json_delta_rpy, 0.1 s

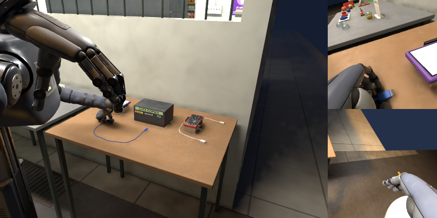R 306 -455 539, 0 0 -100, 100 0 0, 96, tips 15 -12 123, 21 106 124, 4 106 125, -13 107 122, -28 104 102. L 259 555 -2, 24 35 -91, 82 -57 0, 18, tips 16 -24 107, 17 -69 107, 6 -44 74, -10 -41 66, -22 -39 60. Base. Camera 377 -797 675, 17 90 -41, 98 -17 2

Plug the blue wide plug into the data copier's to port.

{"left": {"grip": 0.16, "thumb": {"thumb_x": 0.2, "thumb_y": -2.0, "thumb_z": -0.2}, "index": {"index_x": 0.1, "index_y": 2.5, "index_z": -0.4}}}
